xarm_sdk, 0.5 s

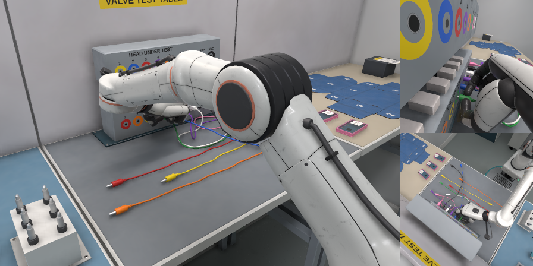R 881 -47 900, 53 -21 -82, 5 -96 28, 0, tips 24 51 155, 26 79 157, 9 64 89, -14 61 80, -32 59 72. Base. Camera 37 313 1312, 77 -45 -45, -49 -87 1
arm.set_servo_cartesian([881.1, -47.3, 899.8, 161.4, -29.5, 12.5])
arm.set_gripper_position(0)
arm.move_thumb(23.7, 51.4, 154.7)
arm.move_index(26.4, 79.0, 157.0)
arm.move_middle(9.3, 64.0, 89.2)
arm.move_ring(-14.4, 60.7, 79.7)
arm.move_little(-31.5, 59.4, 72.3)
base.move(0.0, 0.0, 0.0)

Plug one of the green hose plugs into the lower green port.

arm.set_servo_cartesian([867.6, -48.9, 897.4, 161.4, -30.0, 15.3])
arm.move_thumb(24.6, 53.4, 154.8)
arm.move_index(26.7, 77.1, 157.1)
arm.move_middle(8.3, 62.0, 105.2)
arm.move_ring(-14.4, 56.7, 93.7)
arm.move_little(-29.5, 55.4, 84.3)
base.move(-0.1, 0.0, 0.0)
